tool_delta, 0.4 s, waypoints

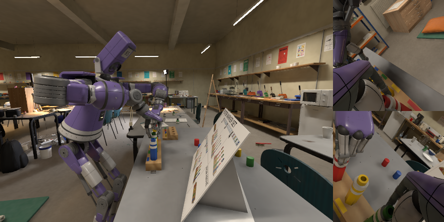R -66 234 732, -1 100 0, 91 1 40, 16, tips 15 24 124, 15 65 125, 6 45 63, -10 42 56. L -78 234 894, 3 100 -1, 28 0 96, 13, tips 14 -27 124, 16 -66 125, 7 -45 63, -10 -43 56. Base. Camera 1181, 0 15 99, 100 1 0

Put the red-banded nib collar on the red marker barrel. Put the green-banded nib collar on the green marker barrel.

R499501500500500576485t502517495i502482494r500499501 L498503501502503583487t501483495i502516495m500500500r500501501 B500500500
